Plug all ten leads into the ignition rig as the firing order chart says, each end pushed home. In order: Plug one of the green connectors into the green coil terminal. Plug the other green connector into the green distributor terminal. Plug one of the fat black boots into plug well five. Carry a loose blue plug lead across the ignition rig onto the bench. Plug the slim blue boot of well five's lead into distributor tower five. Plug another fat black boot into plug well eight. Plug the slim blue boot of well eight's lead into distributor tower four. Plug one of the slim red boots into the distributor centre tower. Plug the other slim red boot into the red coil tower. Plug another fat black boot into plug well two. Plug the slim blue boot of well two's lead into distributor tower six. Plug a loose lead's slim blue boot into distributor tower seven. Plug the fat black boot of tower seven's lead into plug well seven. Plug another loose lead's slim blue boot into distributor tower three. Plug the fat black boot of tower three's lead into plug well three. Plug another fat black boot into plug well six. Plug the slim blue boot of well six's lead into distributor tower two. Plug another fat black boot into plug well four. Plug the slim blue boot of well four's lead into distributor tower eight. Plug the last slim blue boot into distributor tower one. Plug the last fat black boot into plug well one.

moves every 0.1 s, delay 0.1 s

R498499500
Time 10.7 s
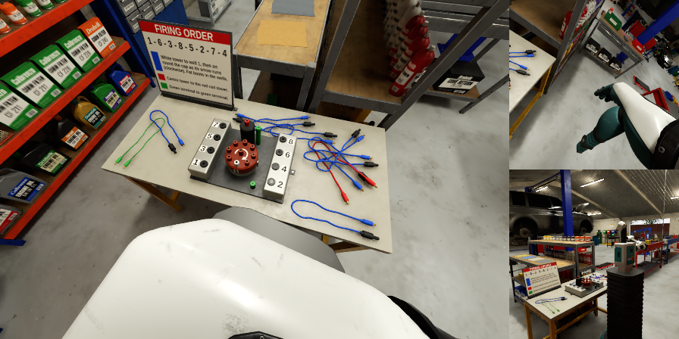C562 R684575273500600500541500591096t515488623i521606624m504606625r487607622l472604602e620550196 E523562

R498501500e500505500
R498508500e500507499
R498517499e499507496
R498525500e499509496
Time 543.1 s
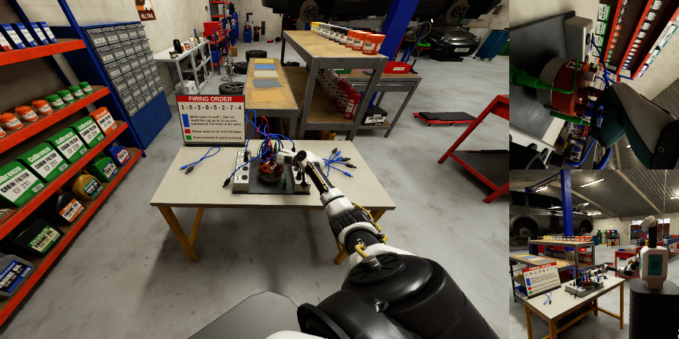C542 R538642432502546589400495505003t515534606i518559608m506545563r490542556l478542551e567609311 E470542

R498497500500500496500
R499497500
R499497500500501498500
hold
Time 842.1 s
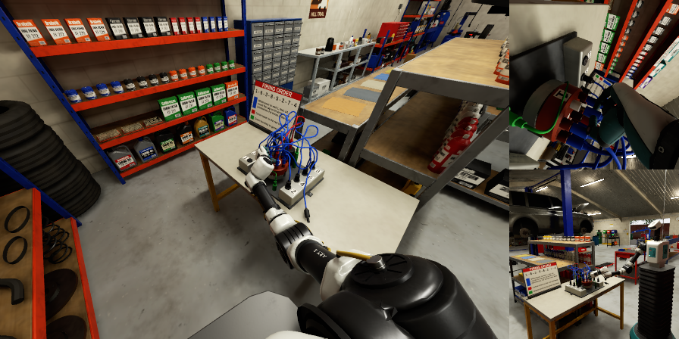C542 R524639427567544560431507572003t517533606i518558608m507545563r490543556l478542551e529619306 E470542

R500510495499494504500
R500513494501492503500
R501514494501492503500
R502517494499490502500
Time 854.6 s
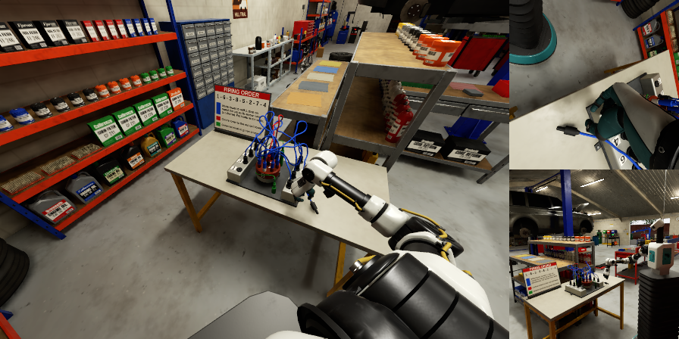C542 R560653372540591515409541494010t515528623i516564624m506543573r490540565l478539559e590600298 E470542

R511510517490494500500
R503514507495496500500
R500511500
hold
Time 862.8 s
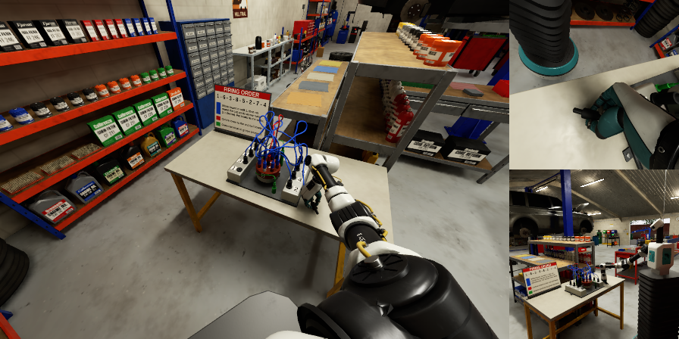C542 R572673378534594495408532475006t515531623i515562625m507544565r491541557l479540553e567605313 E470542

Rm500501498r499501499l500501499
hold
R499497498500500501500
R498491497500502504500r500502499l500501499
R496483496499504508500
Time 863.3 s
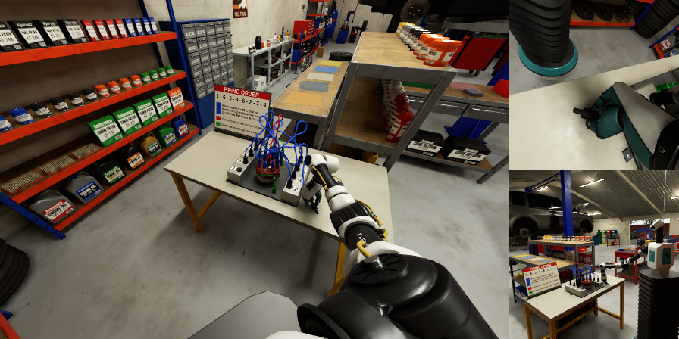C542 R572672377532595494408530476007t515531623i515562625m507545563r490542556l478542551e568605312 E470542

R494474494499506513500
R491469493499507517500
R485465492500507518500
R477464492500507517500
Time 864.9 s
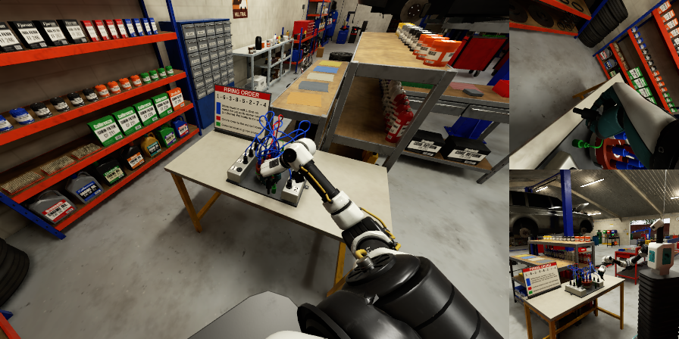C542 R513635382501597526400500506007t515531623i515562625m507545563r490543556l478542551e568614303 E470542

R463495522520504499500
R466497524520504498500
R468498526520503498500
R469499528521503497500
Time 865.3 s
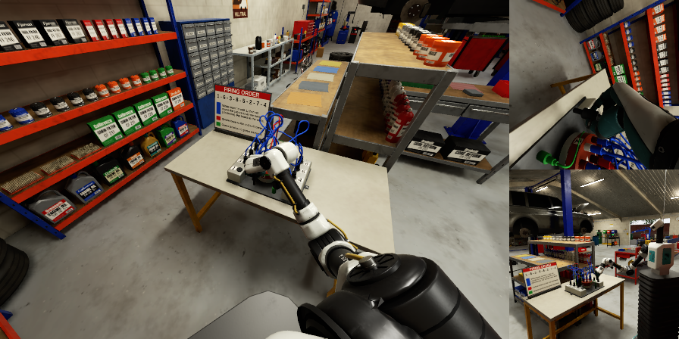C542 R499633393505586551401499512006t515531623i515562625m507545563r490543556l478542551e547622301 E470542

R472501530521504497500
R473503532520504497500
R475506538517503497500
R476509545514503497500
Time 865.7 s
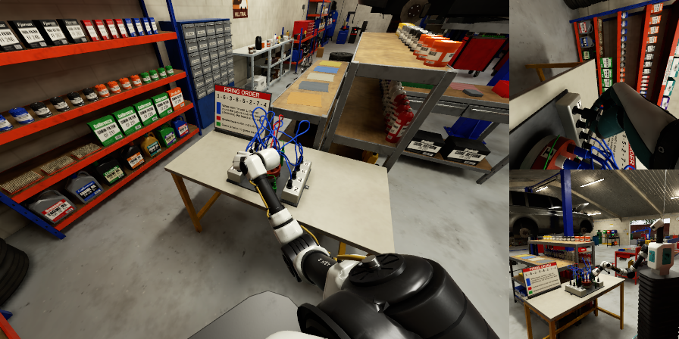C542 R489634408511570570401499517007t515531623i515562625m507545563r490543556l478542551e530623300 E470542

R480514549512503496500
R484519547511503497500
R490521533508502498500
R496520516
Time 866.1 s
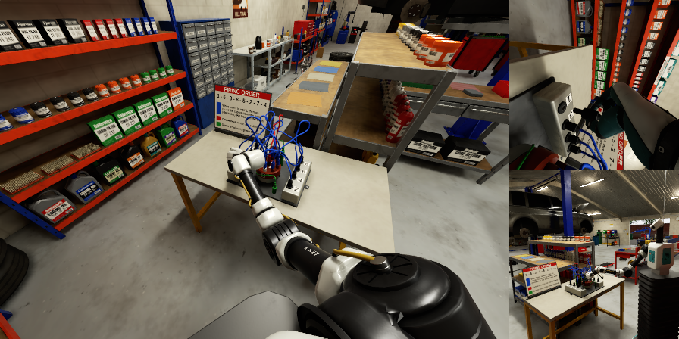C542 R483641426517559579402501521007t515531623i515562625m507545563r490543556l478542551e519615308 E470542

R500513504
hold
R501499499
hold
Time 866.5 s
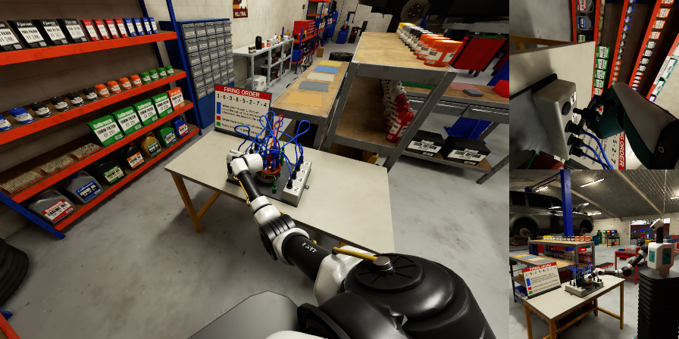C542 R482645428517558579402500521007t515531623i515562625m507545563r490543556l478542551e518614309 E470542

hold
hold
R500498499
R500498499
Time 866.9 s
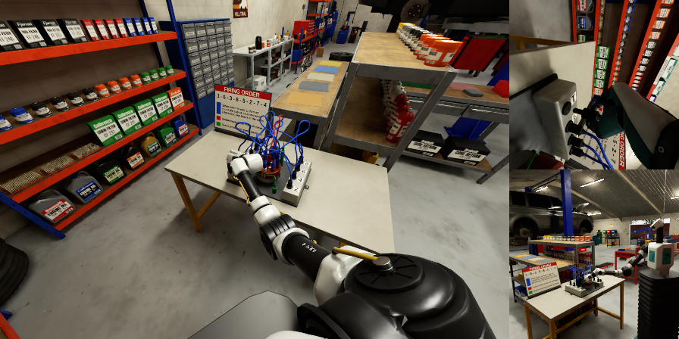C542 R483645428517558579402501521007t515531623i515562625m507545563r490543556l478542551e518614309 E470542

R500498499
R500498499
hold
hold
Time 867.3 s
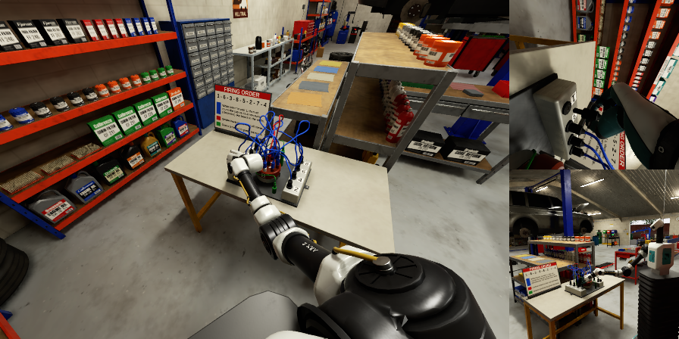C542 R483645428517558579402501521007t515531623i515562625m507545563r490543556l478542551e518614310 E470542

hold
R500500499498500499500
R500503499497500499500
R500506499
R500507499499500500500
R500506499
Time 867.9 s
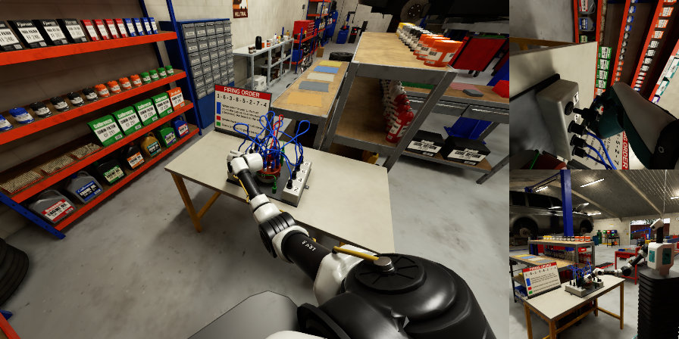C542 R483647428518560578402502521007t515531623i515562625m507545563r490543556l478542551e518613311 E470542

R500503499
R499502498
R499502498
hold
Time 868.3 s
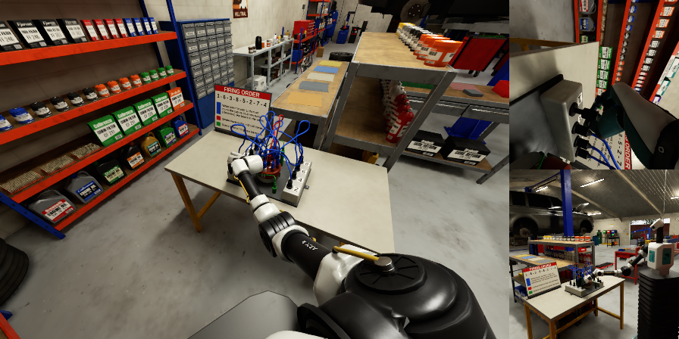C542 R483649428517561578402502521007t515531623i515562625m507545563r490543556l478542551e518613311 E470542

hold
hold
hold
R501501499494498500500
R501503500490495501500
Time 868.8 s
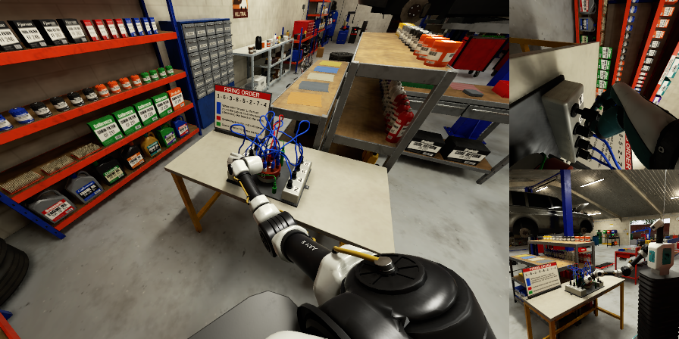C542 R483650428517561577402502520006t515531623i515562625m507545563r490543556l478542551e518612312 E470542

R502507499492493502500
R503511498496493503500
R503515496498492504500t508539479m500501500
R504513497499492504500
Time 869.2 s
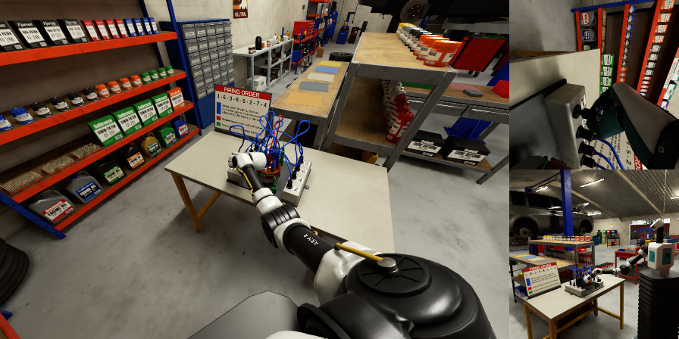C542 R483652429508568573401499512006t514532623i515562625m507545563r490543556l478542551e521609316 E470542

R503517497499490502500
R503518498499489500500t507540479i509457475
R502516498498488499500
R502511498498489499500
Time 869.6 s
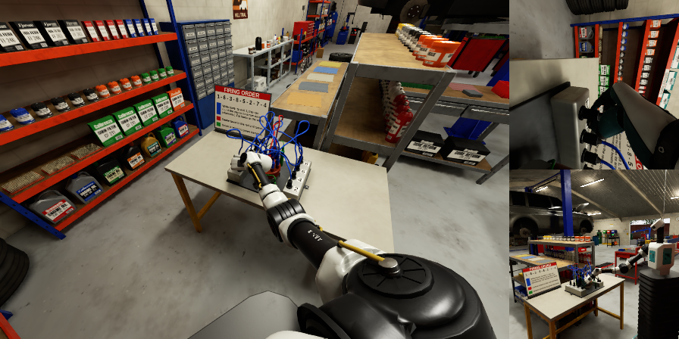C542 R483655429496567574400496498006t513533623i515563625m507545563r490543556l478542551e524605321 E470542

R501508498498493498500
R499504498498497496500
R498501498499499495500
R497499498
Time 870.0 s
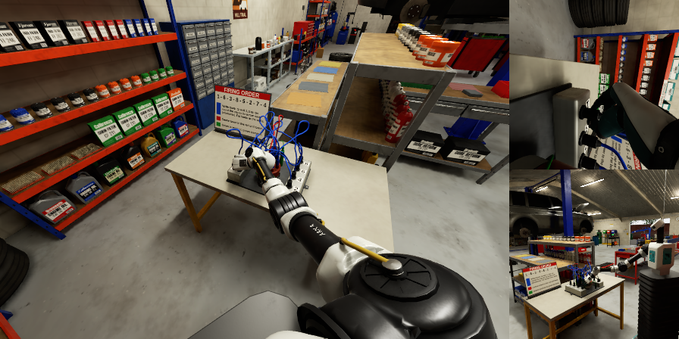C542 R483654429492568573400499490006t514534623i515564625m507545563r490543556l478542551e524604322 E470542

R498499498499500497500
hold
R498500498500500499500
hold
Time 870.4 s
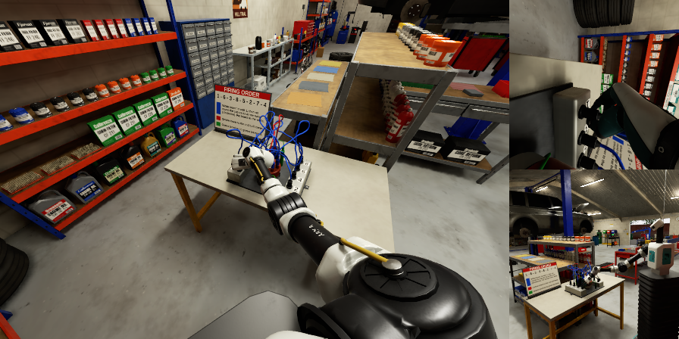C542 R483654429494568573400501490006t515534623i515564625m507545563r490543556l478542551e524604321 E470542

hold
R499497499
R500495499t505538481i509457476
R500496499t504528488i507465484m500500502r500499502l500499501
R500498499t501506498i502488496m500497505r500499504l501498505
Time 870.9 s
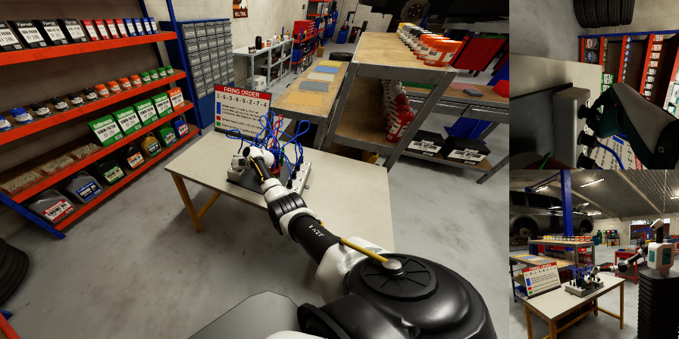C542 R483654428494568573401502490006t516534623i515564625m507545563r490543556l478542551e524604320 E470542

Rt499491501i500505500m499499507r500496507l501497506
Rt499489501i500508500m499499509r500498508l501498507
Rt499489501i500509500
R500497497t500493501i500505500m500499503l500500502
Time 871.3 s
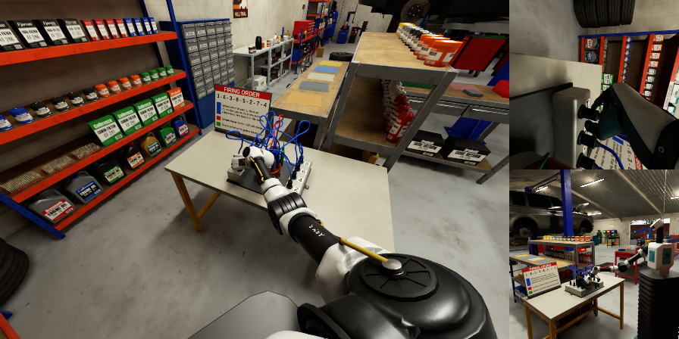C542 R484654429494568573401502490019t515523624i515571625m506543573r490540565l479539558e524604321 E470542

R500490492t500498500i500501500m500500502l500500502
R500481485t500501500r500500501
R502471476i500499500l500500501
R503464469t500499500i500501500
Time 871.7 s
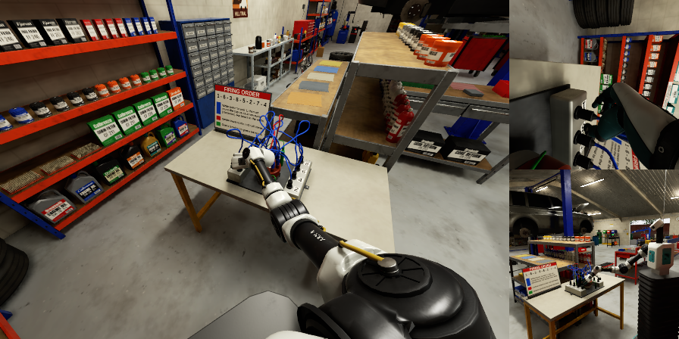C542 R484648423494568573401502490021t515522624i515572625m506543574r490540566l479539560e527611315 E470542

R504461465t500492500i500507500
R505459461
R506464459501505500500t500494500
R507472458502512500500t500498500
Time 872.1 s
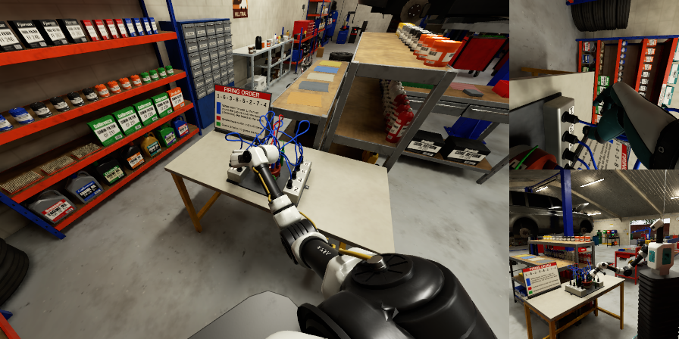C542 R486632409496568574400502492031t515515624i515579625m506543575r490540566l479539560e534620305 E470542

R509479457504517501500
R511482457505520501500
R516483457505520500500
R521483457505519499500
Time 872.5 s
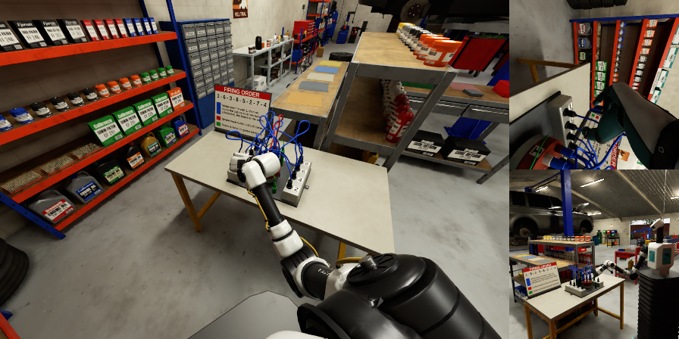C542 R491625392514563576402500518032t515514624i515579625m506543575r490540566l479539560e531630288 E470542

R528482460505517499500
R536481462505516498500
R535483470504513498500
R527487478503509498500
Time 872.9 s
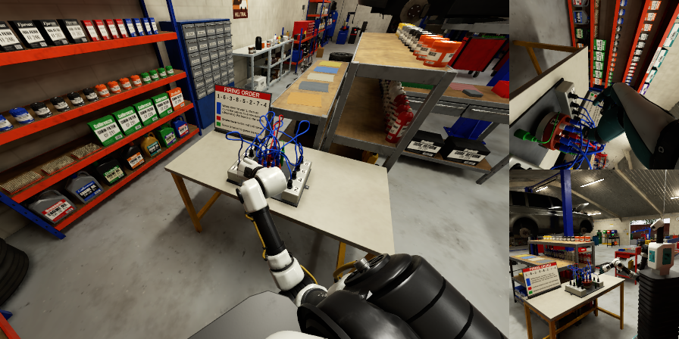C542 R505618377531558576408499538032t515514624i515579625m506543575r490540566l479539560e531634274 E470542

R516492487502505498500
hold
R500499499
hold
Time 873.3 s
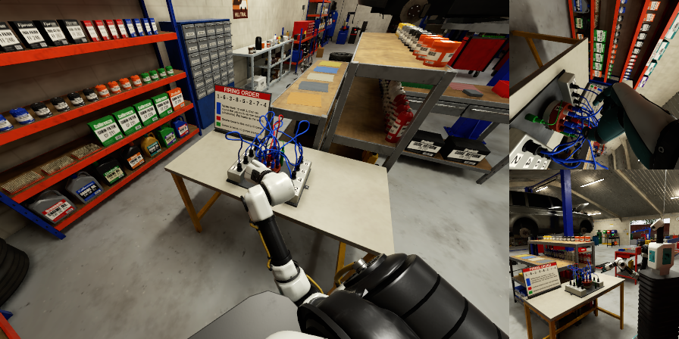C542 R509616373535556575409500542032t515514624i515579625m506543575r490540566l479539560e532635271 E470542

hold
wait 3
R498499500
hold
hold
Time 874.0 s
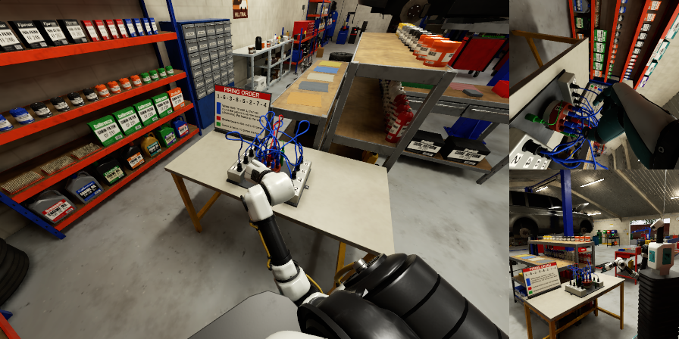C542 R509616374535556575409500542032t515514624i515579625m506543575r490540566l479539560e532635271 E470542

hold
hold
hold
hold
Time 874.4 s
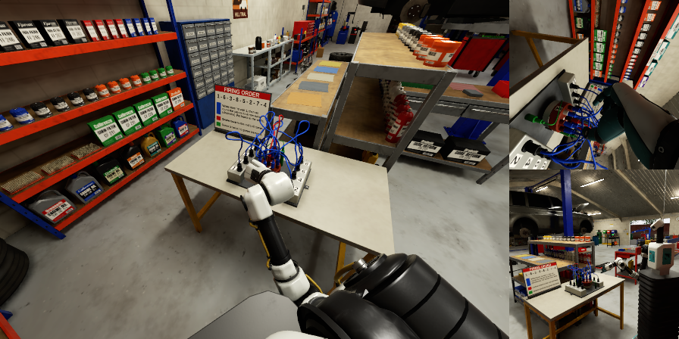C542 R509616374535556575409500542032t515514624i515579625m506543575r490540566l479539560e532635271 E470542

hold
hold
hold
hold
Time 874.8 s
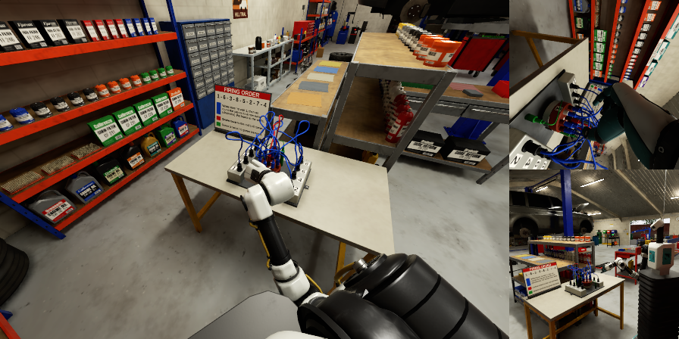C542 R509616374535556575409500542032t515514624i515579625m506543575r490540566l479539560e532635271 E470542

done
